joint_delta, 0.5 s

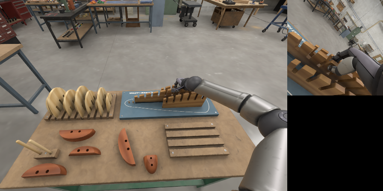R joints 103 51 63 84 -116 -35 53, 655 -227 154, 20 4 -98, 98 0 20, 7, tips 13 27 104, 20 47 106, 6 47 105, -8 36 47. Torso joints 837. Base. Camera 132 -5 650, 69 -2 -72, -3 -100 0

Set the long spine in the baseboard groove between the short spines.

R498515495525472501525493t502517494i498490496m499492496r500500500
